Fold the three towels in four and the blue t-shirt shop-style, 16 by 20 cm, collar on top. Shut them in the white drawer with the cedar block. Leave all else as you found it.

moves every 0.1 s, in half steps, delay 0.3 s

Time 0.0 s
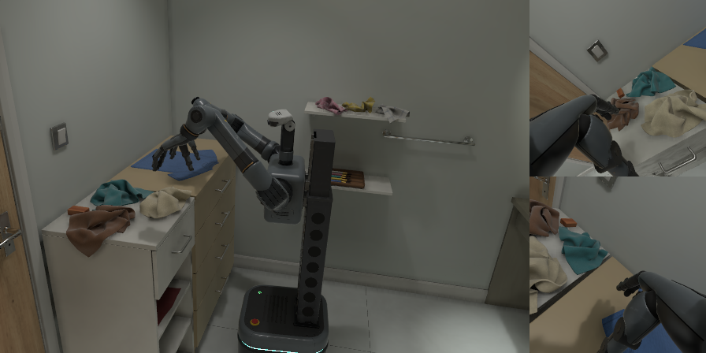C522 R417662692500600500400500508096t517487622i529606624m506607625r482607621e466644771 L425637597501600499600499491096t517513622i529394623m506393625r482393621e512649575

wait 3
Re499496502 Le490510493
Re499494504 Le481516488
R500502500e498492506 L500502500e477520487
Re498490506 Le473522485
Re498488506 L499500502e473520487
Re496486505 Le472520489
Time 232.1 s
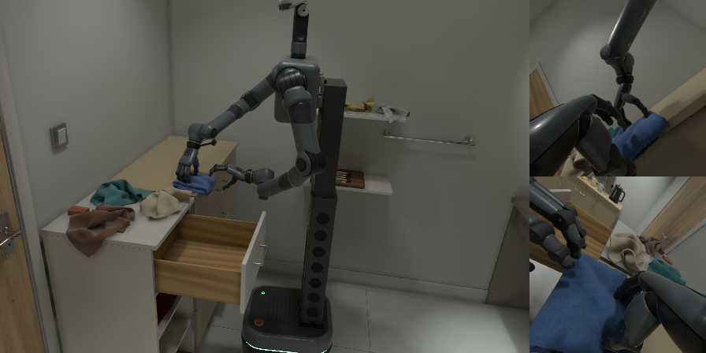C522 R423689696503600506460507409057t517510623i527583625m506584624r484584621e486614780 L457685684424564513563577489073t517498623i528409625m506409624r483408621e548631609

L487520502
Ri500501500 L484524504
L478526504
L472524504499500502500
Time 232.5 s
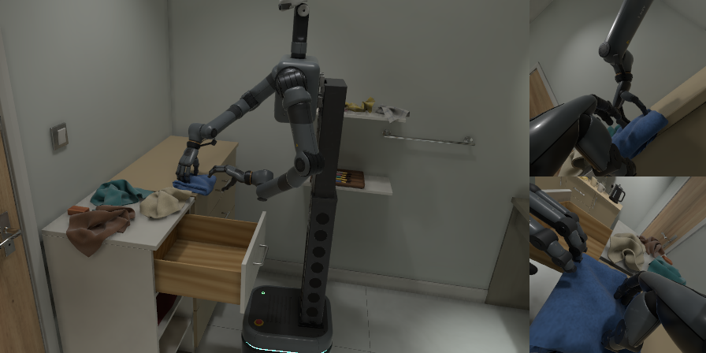C522 R423689696503600506460507409057t517510623i527583624m506583624r484584621e486614780 L456688684424564513563577489073t517498623i528409625m506409624r483408621e546632609

L467516506
Rm500501500 L465510506501500502500
L467504506
L471500506499500502500
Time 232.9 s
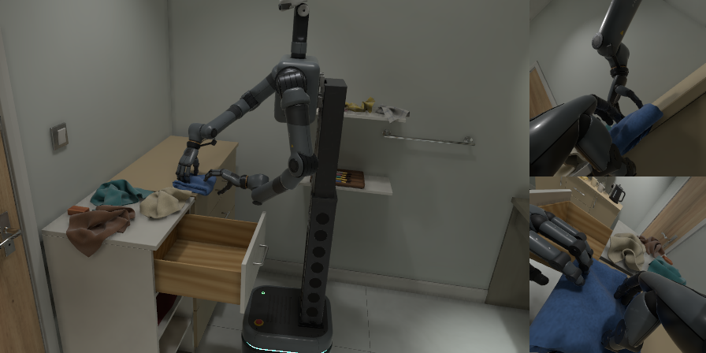C522 R423689696503600506460507409057t517510623i527584624m506583624r484584621e486614780 L450693685424563513562578489073t517498623i528409625m506409624r483408621e541635612

L478498504
Rt500501500 L485498502
hold
hold
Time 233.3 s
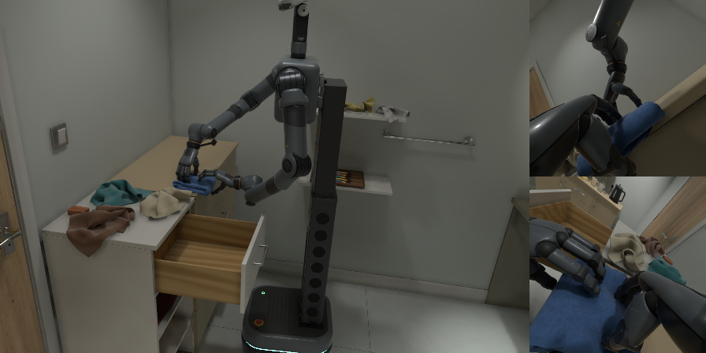C522 R423689696503600506460507409058t517510623i527583624m506584624r484583621e486614780 L443694687422562513561579490073t517498623i528409625m506409624r483408621e536636614

hold
Lt500493500i500503499m500505500r500504500
Rt499500501m500500501
Ri500500501 Lt500494500i500504500m500505500r500504500
Lt500495500i499506500m500505500r500504500
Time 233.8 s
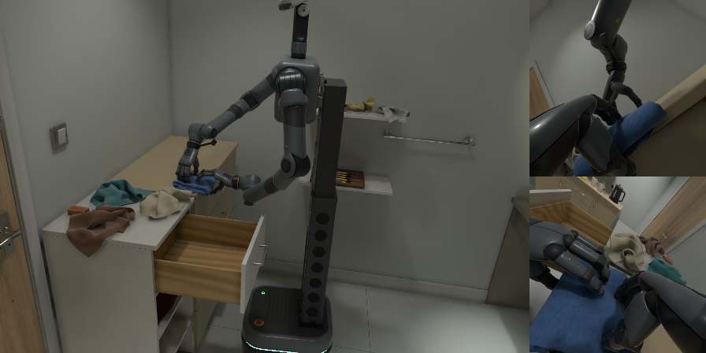C522 R423689696503600506460507409057t517510623i527584625m506584624r484584621e486614780 L442693687423562513561579490073t517498623i528409625m506409624r483408621e534637615

Lt500495500i499506500m500505500r500505500
Li500505500m500505500r500505500
Lt500496500i499505500m500505500r500505500
Rt501500499m500500499 Lt500496500i500505500m500505500r500505500
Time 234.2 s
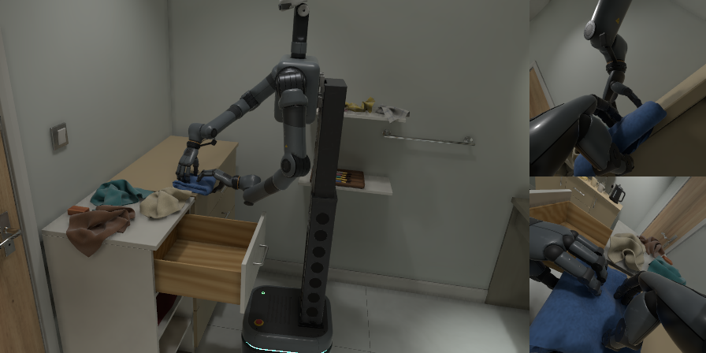C522 R423689696503600506460507409057t516510624i527583625m506584625r484584621e486614780 L442693687423562513561579490058t517490623i527415625m506416625r484414621e534637615

Ri500501499 Lt500496500i500505500m500505500r500505500
Lt500496500i500505500m500505500r500505500
Lt500496500i500505500m500505500r500505500
Li500505500m500505500r500505500
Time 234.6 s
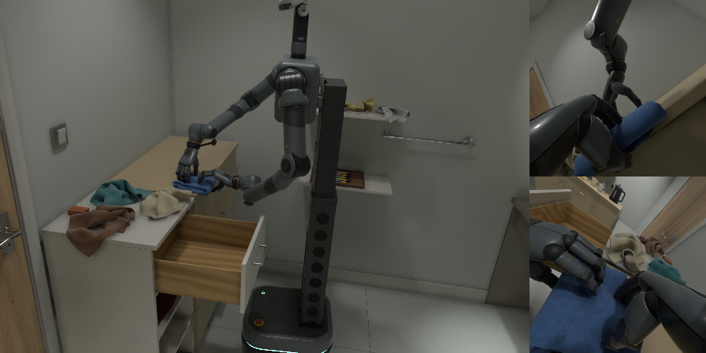C522 R423689696503600506460507409057t517510624i527583625m506583625r484584621e486614780 L442693687423562513561579489047t517485623i526421625m506422625r484420621e534637615

Lt500496500i500505500m500505500r500505500
Li500504500m500505500r500506500
Lt500496500i500504500m500505500r500506500
Lt500496500i500505500m500505500r501506500
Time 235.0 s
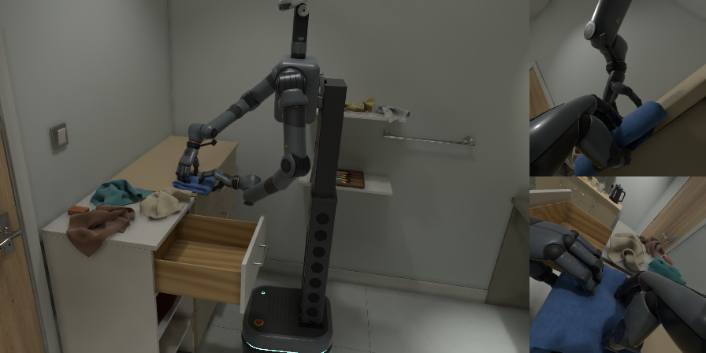C522 R423689696503600506460507409057t517510623i527584624m506584624r484584621e486614780 L442693687423562513561579489037t517481623i526427625m506428625r485426621e534637615

Rm500500501 Lt500496500m500505500r501506500
Lt500496500i500505500m500505500r501506500
Lt500496500i500505500m500505500r501506500
Lt500496500i500505500m500506500r501506500
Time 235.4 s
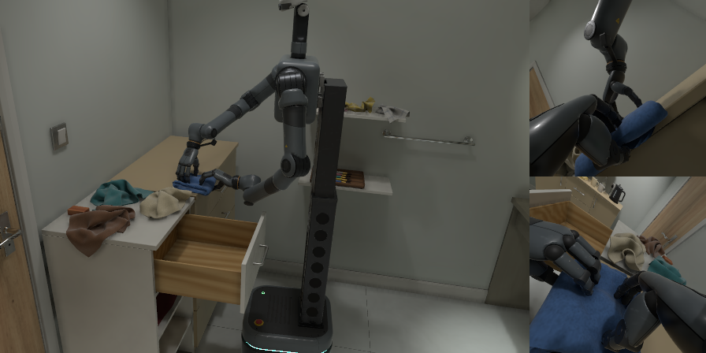C522 R423689696503600506460507409057t517510623i527584624m506584624r484584621e486614780 L442693687423562513561579489029t517478623i525432625m506433625r486433621e534637615

Lt500496500i500505500m500506500r501506500
Lt500495500i499506500m500506499r501506499
Ri500500501 Lt500495500i499506500m500507499r501507499
Lt500495500i499507500m500507499r501506499
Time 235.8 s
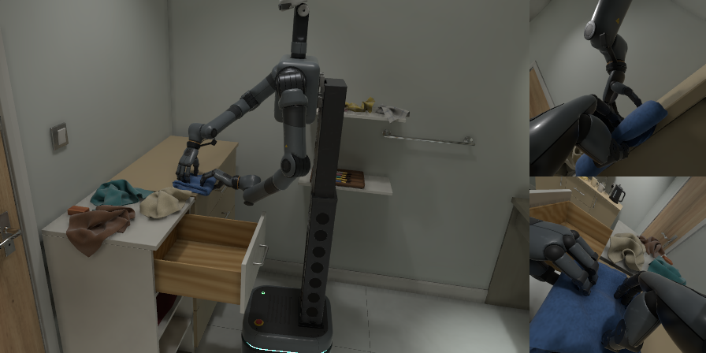C522 R423689696503600506460507408057t517510623i527584624m506584625r484584621e486614780 L442693687423562513561579490018t517473624i525437625m506439625r486441622e534637615

L500502500t500495500i499507499m500507499r500505500
Rm500501500 Lt500494500i499509499m500503499r501506500
Lt500493499i499509498
Lt500496499i500505498m500504498
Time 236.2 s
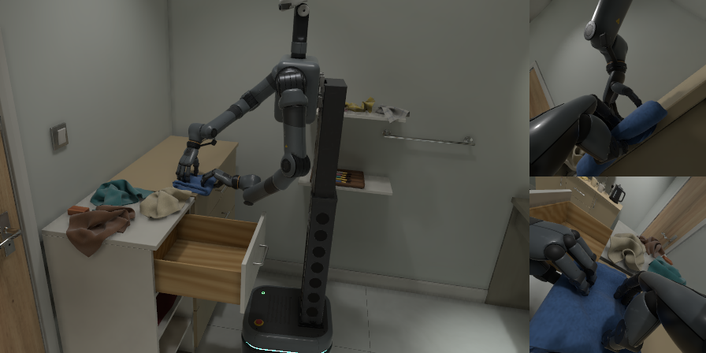C522 R423689696503600506460507408057t517510623i527583625m506584625r484584621e486614780 L442693687422562513561579490010t517469624i524442626m506443626r487447621e534637615

Ri500501499m500500499 Lt501488497i499509497m500508498
Lt502481494i499513495m500510496r500505498
Lt503477492i499516494m500510496r500506497
Lt503477492i499517494m500510495
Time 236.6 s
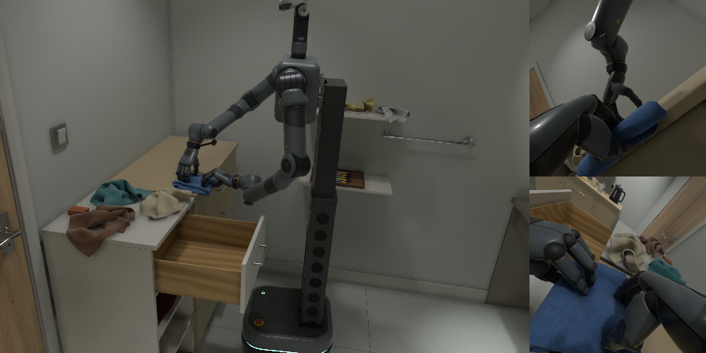C522 R423689696503600506460507408057t517510623i527583625m506584625r484584621e486614780 L442693687422561513561579490008t516468624i524444626m506444626r487449622e534637615

Lt503478492
hold
Lm500511495
Rm500500501
hold
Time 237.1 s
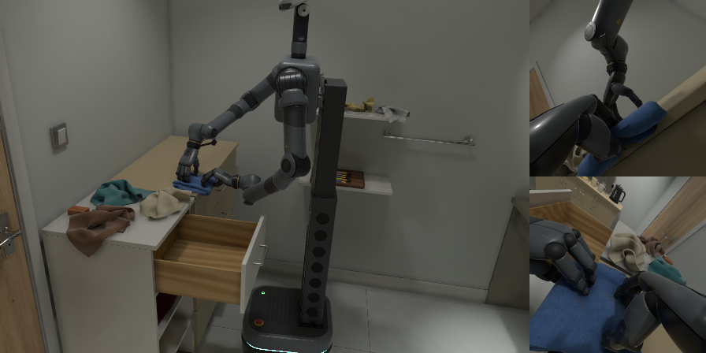C522 R423689696503600506460507408058t517510623i527584624m506584624r484584621e486614779 L442693687422561513560579490004t516465624i524445626m506445626r487450622e534637615

Ri500500501
L501508498501500498500
hold
hold
hold
hold
Ri500500499
hold
hold
hold
hold
Rm500499500
hold
Ri500499501
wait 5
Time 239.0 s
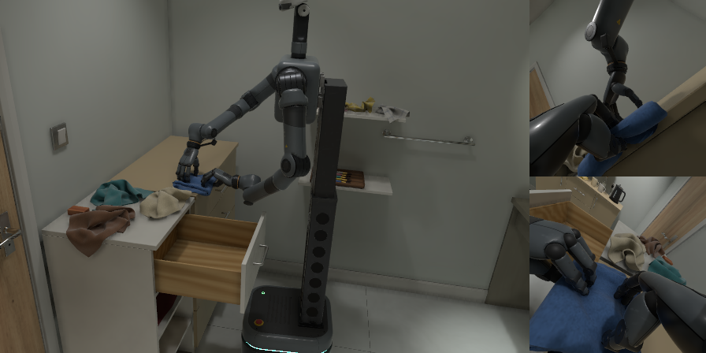C522 R423689696503600506460507408057t517510623i527583625m506583625r484584621e486614779 L442692687422561513560579490004t516465624i524445626m506445626r487451622e534637615

Rm500500499
hold
Ri500500499m500501500
Ri500501499
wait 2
R498490501499500502500 L500506500
R497476503 L502502501
R494466506498502501500 L502496499r500504498
R491456510495502503500 L501490498
R491454516495502503500 L500484500499500496500
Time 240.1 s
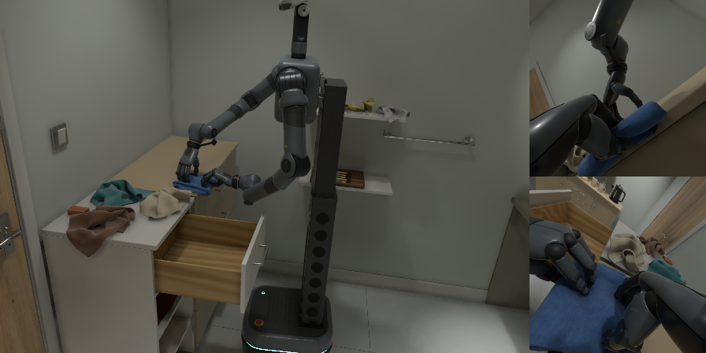C522 R423688696503600506460507408058t517510623i527584624m506584624r484584621e486614780 L442692687422561513560579490004t516465624i524445626m506445626r487451621e534637615

R490454524 L500478500e520496496
R488456532498502501500 L498468499499500496500t503477492
R488458538496502501500 L496464501500500494500
R488462545496504501500 L496460501500500494500
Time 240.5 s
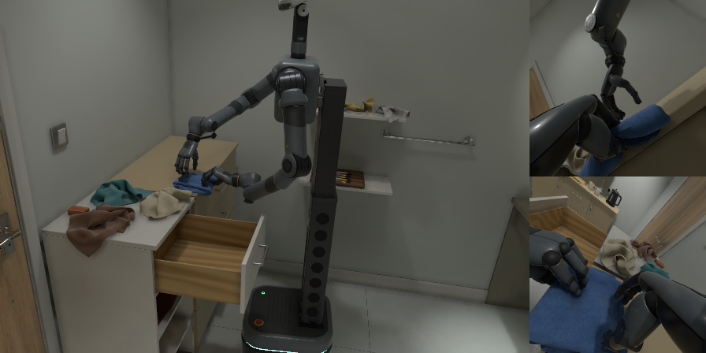C522 R421680699501600504459504409058t517510623i527584624m506584624r484583621e487611785 L442690687423563513562578489003t516465624i524445626m506446626r487453620e536636614

R488466545 L498458501497500495500i499517494
R489472543498504499500 L499454502498502493500
R490474541500506500500 L498450499499504489500
R493478542500506500500 L499442498497504489500e546490512
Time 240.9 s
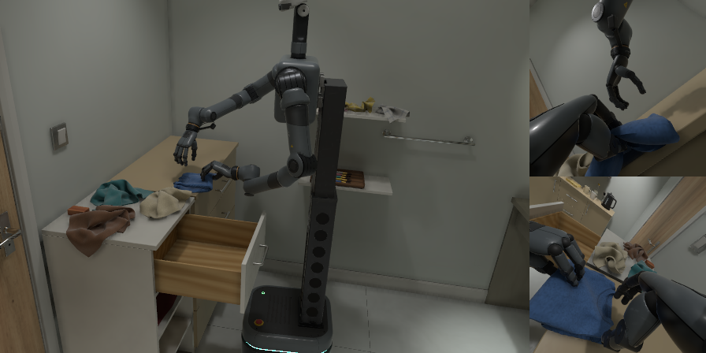C522 R418670707500600501457501410058t517510623i527584624m506584624r484584621e489606792 L441683687426566513565575489003t516465624i524446626m506446626r487453620e541635613

R494480540500506500500 L501440498497504489500e556492530
R493484536500506500500 L502442499498504487500e557492540
R496488528500506500500 L503444497498506487500e556490549
R495492522500504500500 L511446491497508491500t503475491e552484535
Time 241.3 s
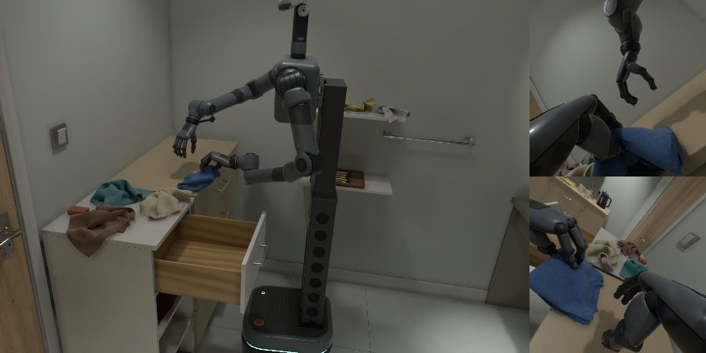C522 R416665716500600500454500411058t517510623i527584624m506584624r484584621e491602797 L441672687432572513570570486003t516466624i524447626m506447626r487454620e549633614

R495494515 L522448482496508493500m500510496e539480502
R497494510 L534456473496508493500
R498496506 L539466468497508491500
L531480466498506493500i499516494
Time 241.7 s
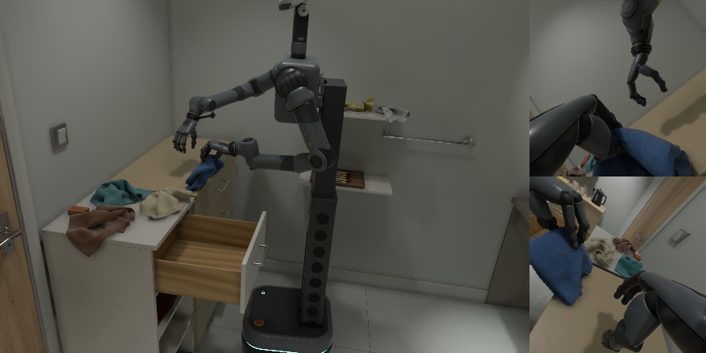C522 R415662723500600500450500413058t517510623i527584624m506584624r484584621e493599801 L442660686439578515576562481003t516466624i524447625m506447626r487454620e561631623

R498498501 L524492463499504496500
L517498457499502496500
R499500502 L515502452
L513504445499500498500
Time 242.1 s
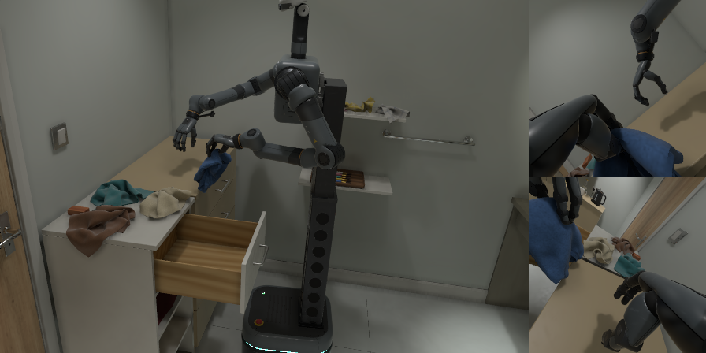C522 R415661724500600500450500413058t517510623i527584624m506584624r484584621e494598801 L450652680445582517578557476003t516467625i524448625m506448626r487454620e566625613

L510506440497500497500
L507506437
L503506436499498498500
L498508439
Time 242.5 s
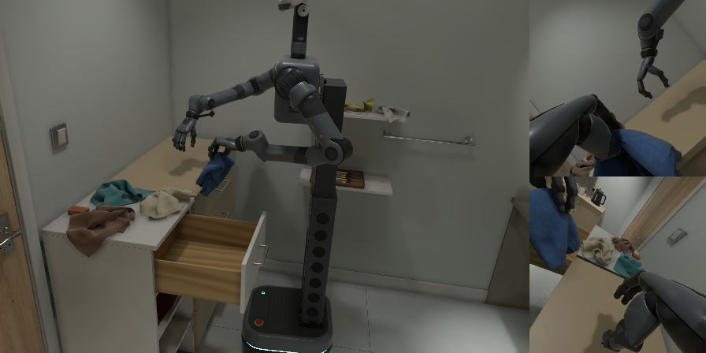C522 R414661725500600500450500413058t517510623i527584624m506584624r484584621e494598801 L454652669448583518579555475003t516467625i524448625m506448626r487454620e571618607

L495508442499500498500
L493510441499496496500
L491510441499492496500
L489514440499492498500
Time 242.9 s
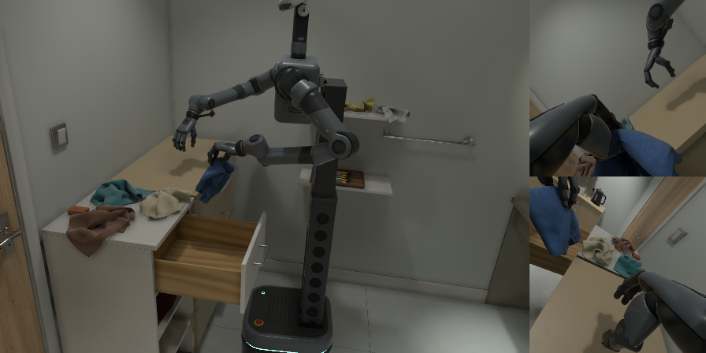C522 R414661724500600500450500413058t517510623i527584624m506584624r484584621e494598801 L454654656449584517580554474003t516467625i524448625m506448626r487454620e575611602

L489518440497492497500
L489520440497492495500
L490522445499492496500
L490526451499492498500
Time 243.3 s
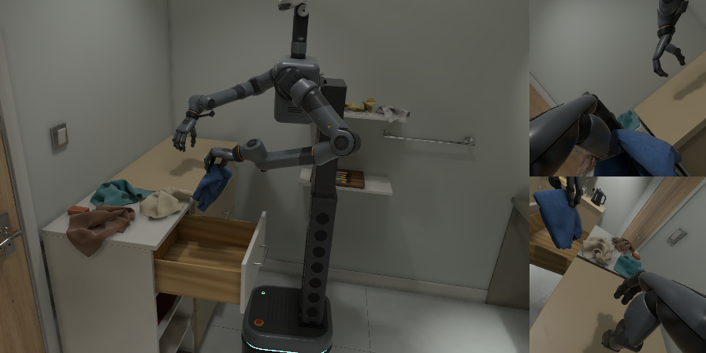C522 R414661724500600500450500413058t517510623i527584624m506584624r484584621e494598801 L452656642451586514583551477003t516467625i524448625m506448626r487454620e575608599

L492528458499492498500
L495530469497492495500
L496532478498494493500
L494538486499496491500
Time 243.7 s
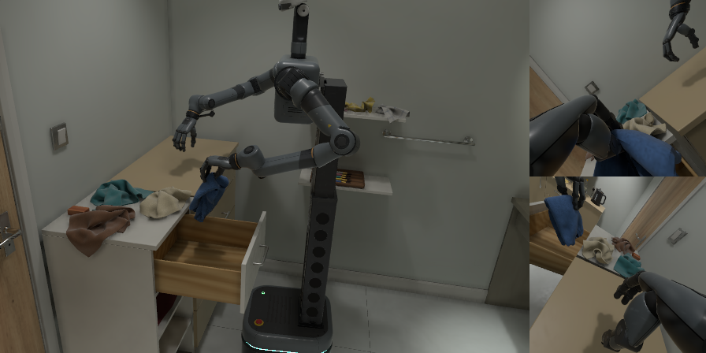C522 R414661724500600500450500413058t517510623i527584624m506584624r484584621e494598801 L450661630453587511586548482003t516467625i524448625m506448626r487454620e575608598

L493544489497498491500
L492550491497500489500e465506472
L492554493499500489500e462508474
L491552495499500491500e467514486
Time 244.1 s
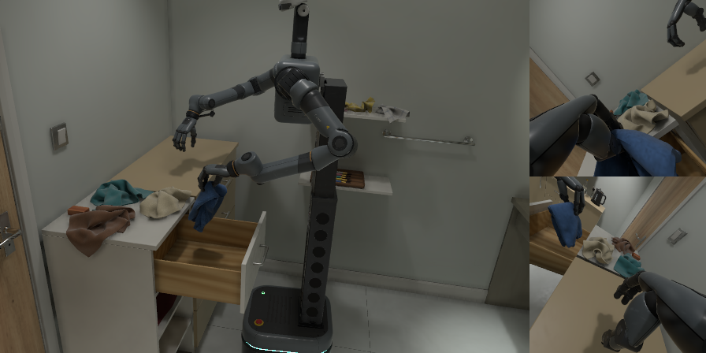C522 R414661724500600500450500413058t517510623i527584624m506584624r484584621e494598801 L449669625457590508588544485003t516467625i524448625m506448626r487454620e572610597

L492548500499500491500e473516494
L494536500498500493500
L498526501
hold
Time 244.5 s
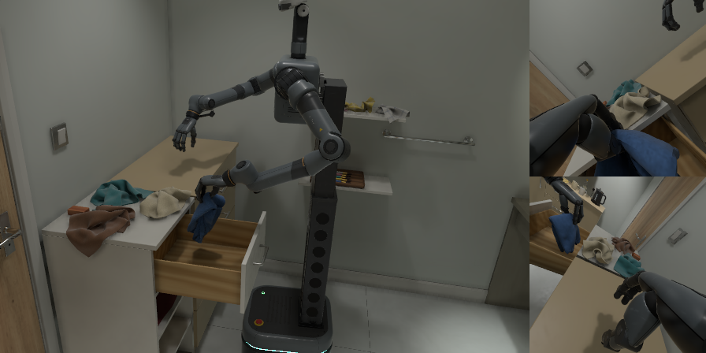C522 R414661724500600500450500413058t517510623i527584624m506584624r484584621e494598801 L448679623463593506591538485003t516467625i524448625m506448626r487454620e565612593

L500504500501500498500
L500500500
hold
hold
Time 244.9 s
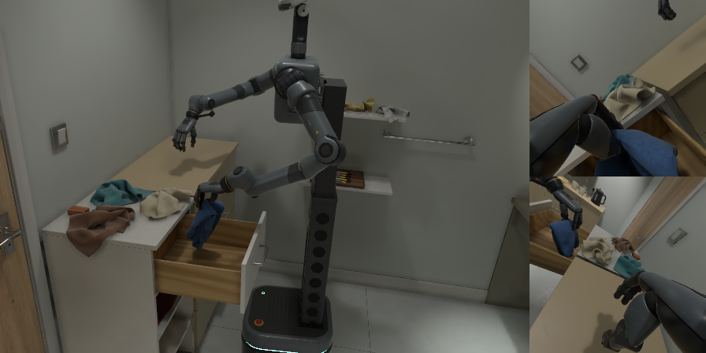C522 R414661724500600500450500413058t517510623i527584624m506584624r484584621e494598801 L447687623466594505593534484003t516467625i524448625m506448626r487454620e562615594

hold
R502498501
R502498499
hold
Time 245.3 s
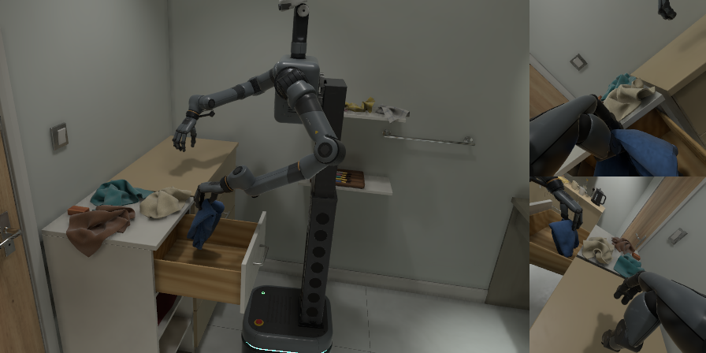C522 R414661724500600500450500413058t517510623i527584624m506584624r484584621e494598801 L447687623467594506593533484003t516467625i524448625m506448626r487454620e561614593

hold
hold
hold
hold
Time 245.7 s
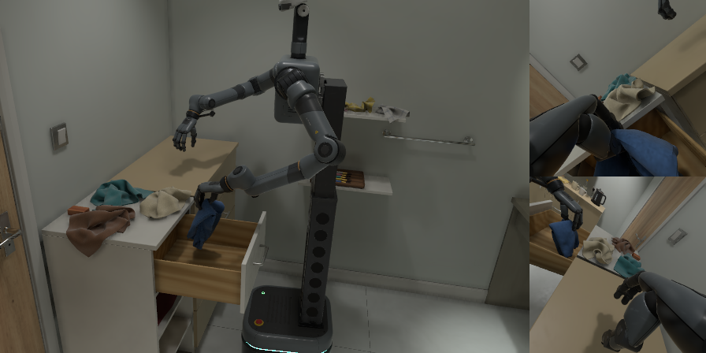C522 R415661724500600500450500413058t517510623i527584624m506584624r484584621e494598801 L447687623467594506593533484003t516467625i524448625m506448626r487454620e561614593

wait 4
L494506500
L487514502500502500500
L482522503
L480526502
L480530502
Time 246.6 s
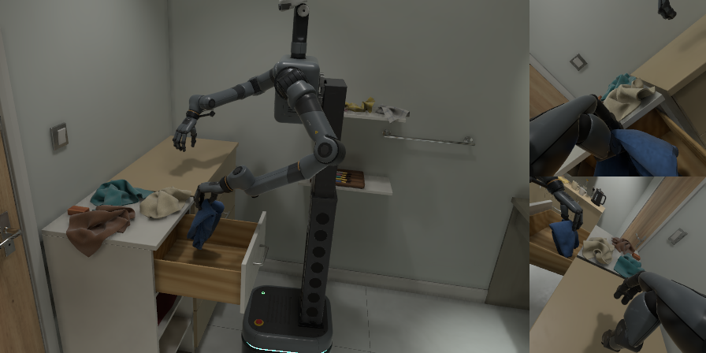C522 R415661724500600500450500413058t517510623i527584624m506584624r484584621e494598801 L446687623467594506593533484003t516467625i524448625m506448626r487454620e561615593

L484530504
L489530501
L494530500
L496530501
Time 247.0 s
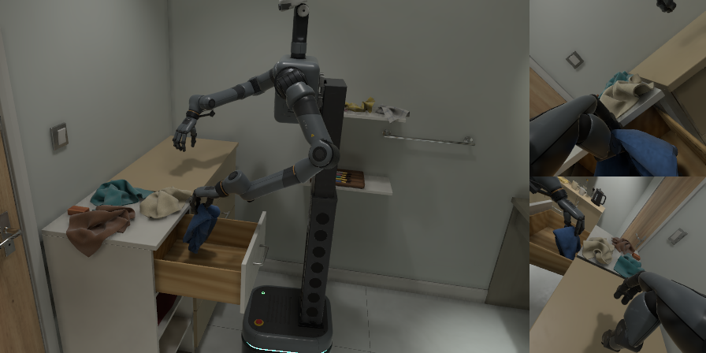C522 R414661724500600500450500413058t517510623i527584624m506584624r484584621e494598801 L442693624467594506593533484003t516467625i524448625m506448626r487454620e557620596

L500528500501500498500
L509526499500500494500
L516526496497500491500
L523524494497500489500
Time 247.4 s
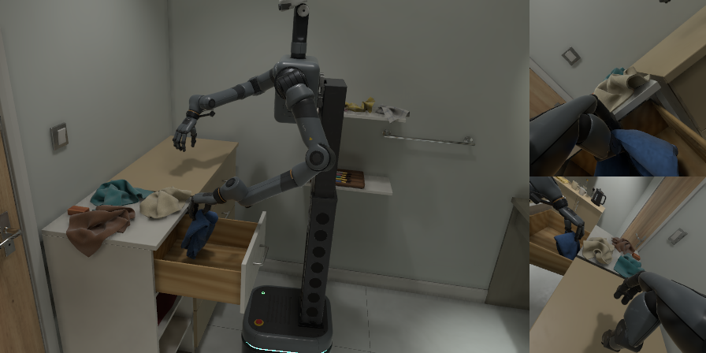C522 R415661724500600500450500413058t517510623i527584624m506584624r484584621e494598801 L440700624467594506593534484003t516467625i524448625m506448626r487454620e555625602

L529524494499500489500
L531522495497500489500m500509495
L529522494497500489500
L526522496498500487500
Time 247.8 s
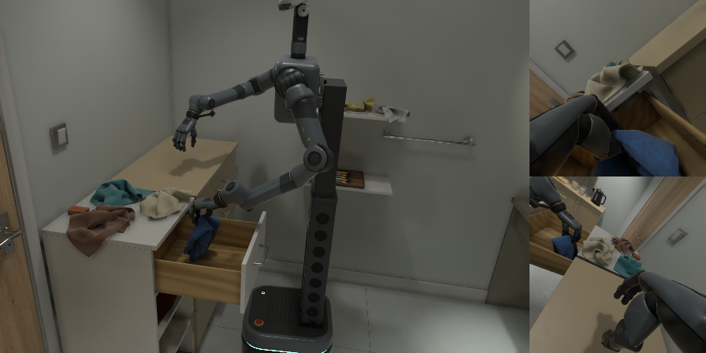C522 R414661724500600500450500413058t517510623i527584624m506584624r484584621e494598801 L443706623473596505595527483003t516467625i524448625m506448626r487454620e554624599

L526524496498500487500
L525522495498500487500
L525522495498500485500
L524522497498500485500
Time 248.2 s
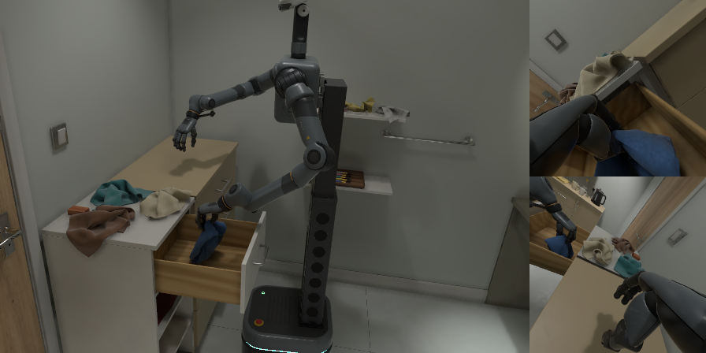C522 R415661724500600500450500413058t517510623i527584624m506584624r484584621e494598801 L449710622480598504596520483003t516467625i524448625m506448626r488454620e553621595

L526522498496500486500e475482471
L524522497496500486500
L523524494498500485500
L522526496498502485500
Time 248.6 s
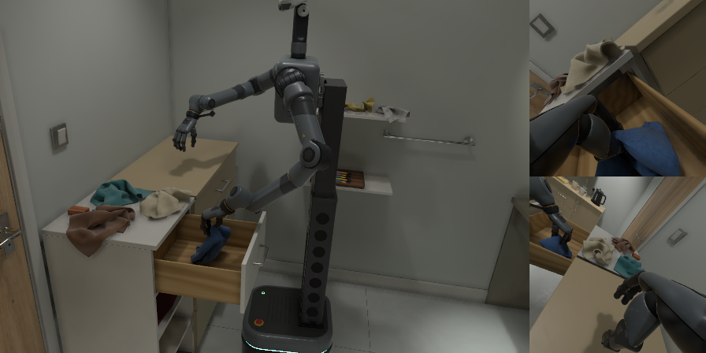C522 R415661724500600500450500413058t517510623i527584624m506584624r484584621e494598801 L456716621492600502598508483003t516467625i524448625m506448626r488454620e549618589

L520526496497502482500
L520526496497500482500
L520526496496500484500
L520528498496500484500
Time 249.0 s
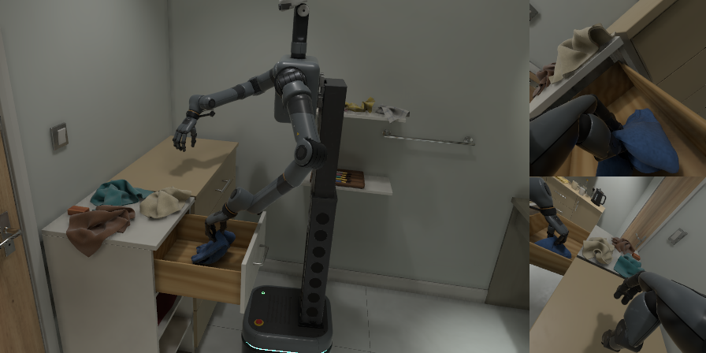C522 R415661724500600500450500413058t517510623i527584624m506584624r484584621e494598801 L462722620503600500598497482003t516467625i524448625m506448626r488454620e543615585

L520528498497500482500
L518528495497500482500
L518528497496500484500
L515526498496500484500
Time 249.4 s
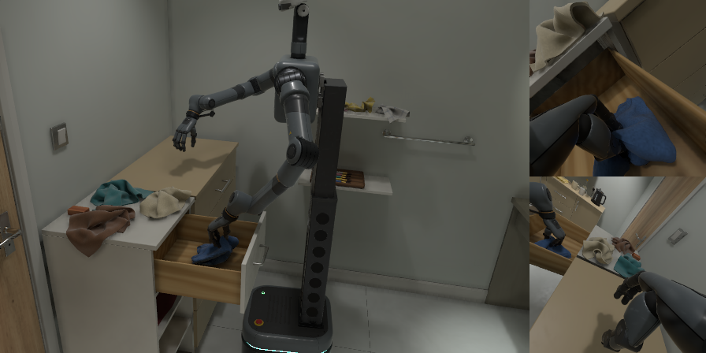C522 R414661724500600500450500413058t517510623i527584624m506584624r484584621e494598801 L466728619515599498597485483003t516467625i524449625m506448626r488454620e536614582

L513522498498500487500
L509516499499500491500
L508510500498500493500
L504506499
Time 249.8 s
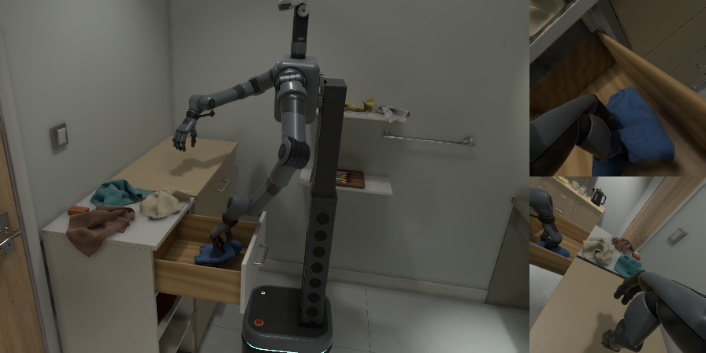C522 R414661724500600500450500413058t517510623i527584624m506584624r484584621e494598801 L470733618526597496595474483002t516467625i524449625m506448626r488454620e529615581

hold
hold
hold
L502498501t503478493i499510496m500505497r500497501
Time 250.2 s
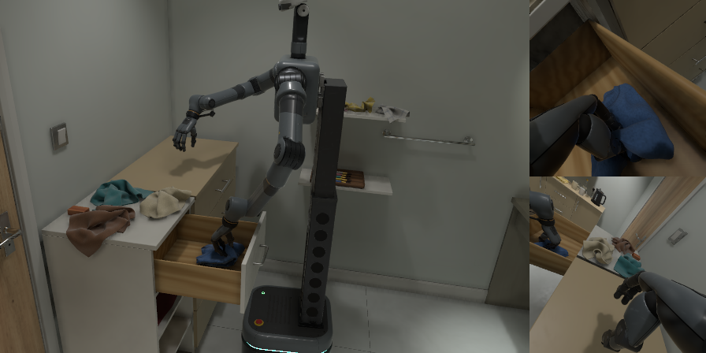C522 R415661724500600500450500413058t517510623i527584624m506584624r484584621e494598801 L472737618532595494593467484002t516467625i524449625m506448626r488454620e526615582

Lt502495498i501493501m500490500r499488502
Lt501515499i502475501m500474501r497471503
L502498501t501524499i503473500m500472499r497469501
Lt500526499i502477498r498479499
L500498500t500513499i502484497m500489498r499490499
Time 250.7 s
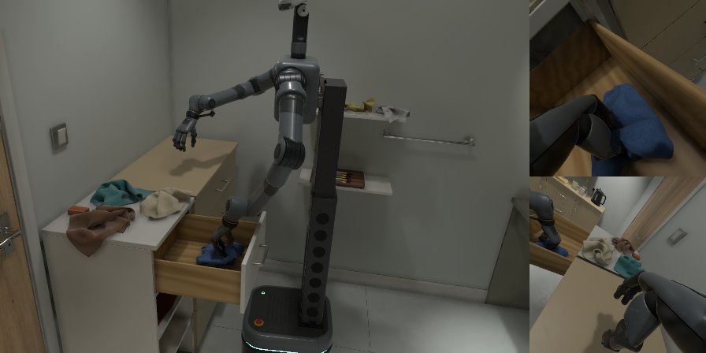C522 R414661724500600500450500413058t517510623i527584624m506584624r484584621e494598801 L473736618532595494593467484004t516467624i524446626m506446626r487450621e526615582

L500498500t500504500i501489498r499493499
Li501492499m500498500
Lr500497500
L502498501r500499500
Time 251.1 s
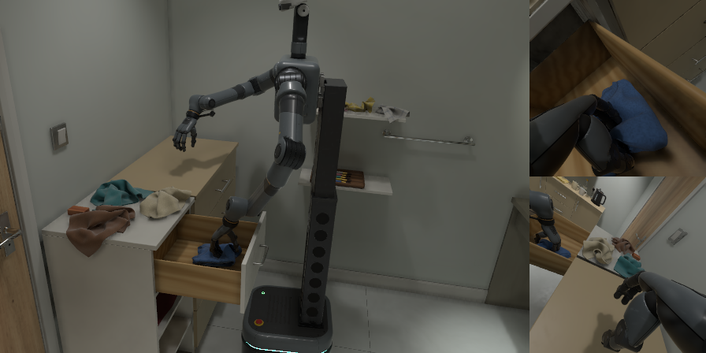C522 R415661724500600500450500413058t517510623i527584624m506584624r484584621e494598801 L473736618532595494593467484057t517491623i527417624m506417625r484420621e526615582

Li500499500
L501498498i500501500
L500498500
L502498501i500502501
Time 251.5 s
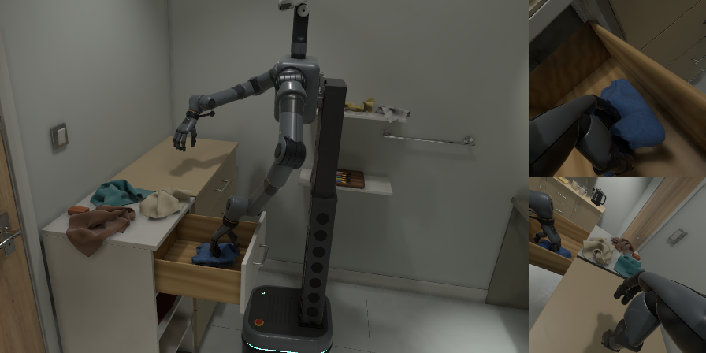C522 R415661724500600500450500413058t517510623i527584624m506584624r484584621e494598801 L473736618532595494593467484060t517491624i527412624m506416625r484416621e526615581

Li500503501
Li500503501
L502498501
hold
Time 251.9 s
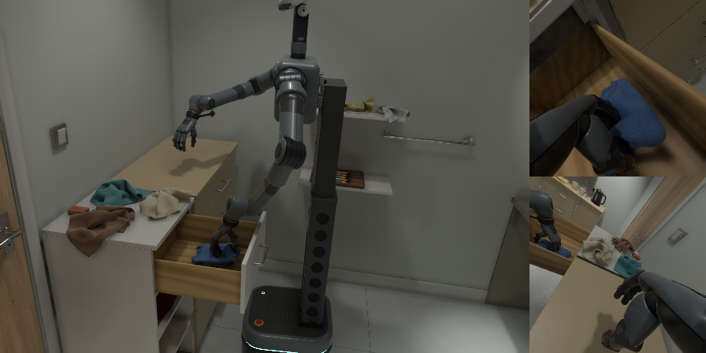C522 R415661724500600500450500413058t517510623i527584624m506584624r484584621e494598801 L473735618532595494593467484059t517491624i527413624m506416625r484416621e526614581

L500498500i500501500
hold
hold
hold
hold
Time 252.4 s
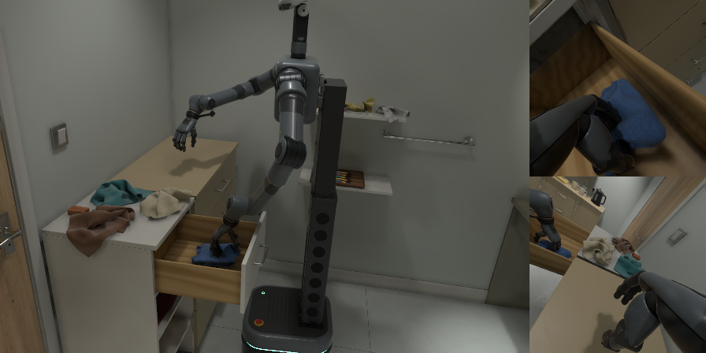C522 R415661724500600500450500413058t517510623i527584624m506584624r484584621e494598801 L473735618532595494593467484058t517491624i527416625m506416625r484416621e527614581

L501492498501500502500
L501482498
L501474498501500504500
L496468499501500509500
L494462498503500511500e519478485
L490460497503500511500
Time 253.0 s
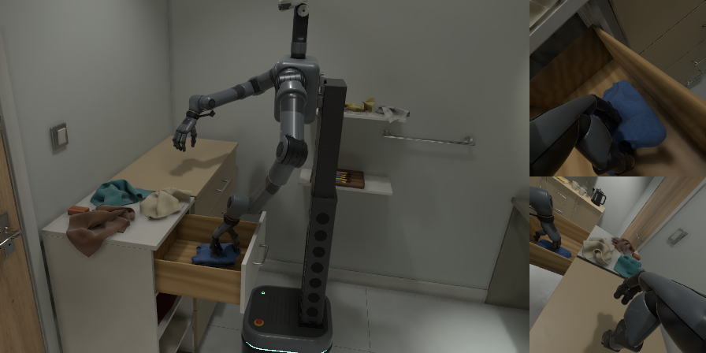C522 R414661724500600500450500413058t517510623i527584624m506584624r484584621e494598801 L473732618531595495594469483058t517491624i527416625m506416625r484416621e528613580

L490466497503500511500
L490470497503498511500
L490478497501500509500
L492486498501500504500
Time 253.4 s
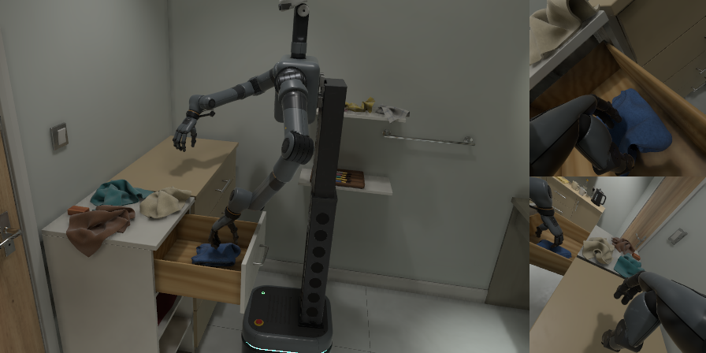C522 R415661724500600500450500413058t517510623i527584624m506584624r484584621e494598801 L471724617523597496596477483058t517491624i527416625m506416625r484416621e532608577

L496492501501500502500
hold
hold
hold
